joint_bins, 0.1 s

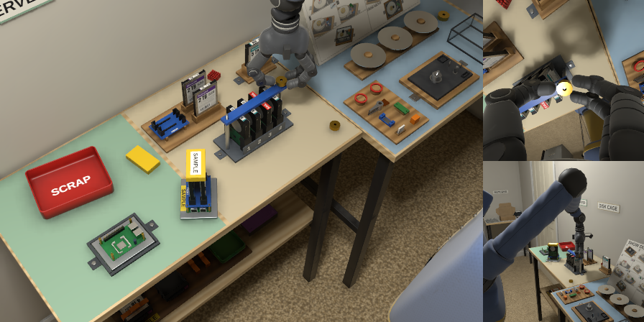R joints 133 12 -120 105 -60 35 -59, 696 51 124, 1 0 -100, -50 -87 0, 24, tips 0 -24 158, 15 22 160, -15 22 160. Torso joints 444. Camera -95 732 1170, 50 -36 -79, -58 -81 0

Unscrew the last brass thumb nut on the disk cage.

125 130 133 127 122 126 164 40 128 128 128 128 128 128 128 128 128 128
